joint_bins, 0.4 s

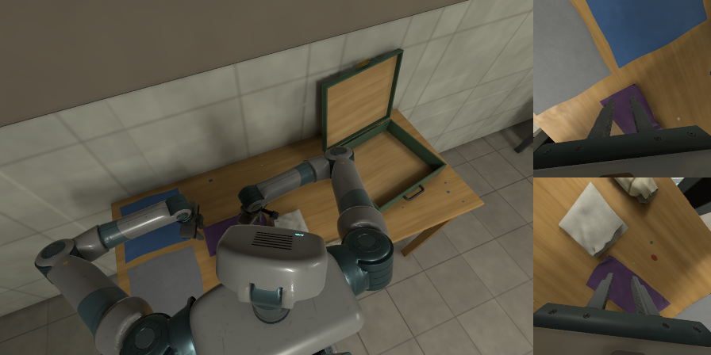R joints 64 27 -90 126 60 -94 62, 431 -64 98, 7 1 -100, -58 82 -3, 43. L joints 71 40 -94 121 67 -80 -28, 485 148 99, 4 -6 -100, 93 -36 6, 36. Torso joints 807. Base. Camera -27 19 1168, 51 -17 -84, -37 -93 -4

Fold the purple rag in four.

124 120 134 122 132 121 156 85 135 122 123 113 138 130 65 72 128 128 128 128
